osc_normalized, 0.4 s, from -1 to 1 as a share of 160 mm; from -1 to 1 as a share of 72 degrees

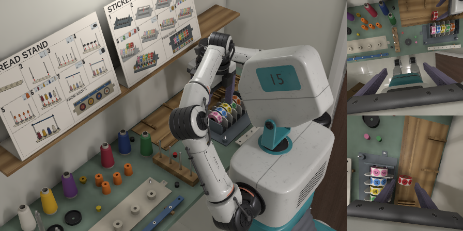R 569 -288 96, 9 0 -100, 100 0 9, 68. L 304 -25 345, 0 0 -100, 0 -100 0, 128. Base. Camera -378 977 1382, 49 -57 -66, -77 -64 -2

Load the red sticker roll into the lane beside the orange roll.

[0.009, 0.007, -0.051, 0.000, 0.000, 0.000, -0.06, 0.000, 0.000, 0.000, 0.000, 0.000, 0.000, -1.00, 0.000, 0.000, 0.000]
